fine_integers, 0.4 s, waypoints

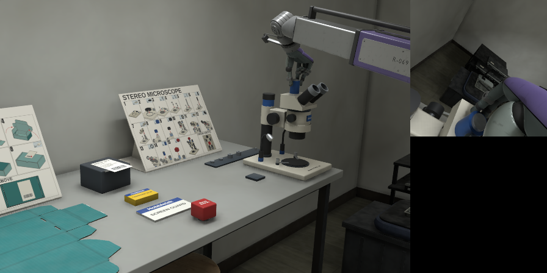R 656 -447 326, 1 1 -100, -29 -96 -1, 28, tips 15 25 122, 24 67 123, 6 68 123, -8 29 70, -17 31 63. Base. Camera 62 1126 530, 51 -83 -24, -85 -53 3
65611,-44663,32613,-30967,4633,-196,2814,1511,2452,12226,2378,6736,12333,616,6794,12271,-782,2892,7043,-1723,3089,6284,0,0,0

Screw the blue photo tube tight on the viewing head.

65684,-44684,32597,-27973,14271,-6,2926,1572,2395,12224,2397,6840,12327,617,6905,12266,-782,2892,7143,-1665,3121,6387,-3,-1,2
